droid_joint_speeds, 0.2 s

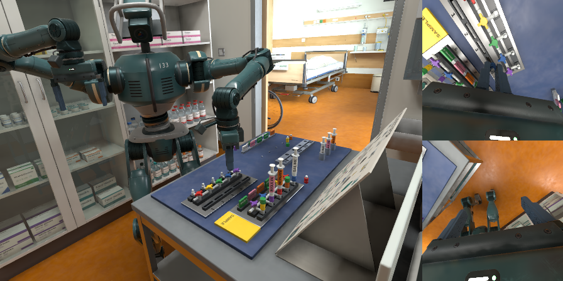R joints 131 52 -102 115 -59 98 -118, 361 -208 312, 0 0 -100, 0 -100 0, 110. L joints 101 37 -111 86 -80 77 127, 522 204 105, -1 1 -100, -99 16 1, 12. Torso joints 384. Base. Camera 1189 12 465, -91 19 -37, 23 97 -7

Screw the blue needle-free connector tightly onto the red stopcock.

[0.00, 0.00, 0.00, 0.00, 0.00, 0.00, 0.00, 0.00, -0.11, -0.69, 0.07, -0.39, 0.08, -0.04, 1.48, 0.92, 0.000, 0.000, 0.000, 0.00]
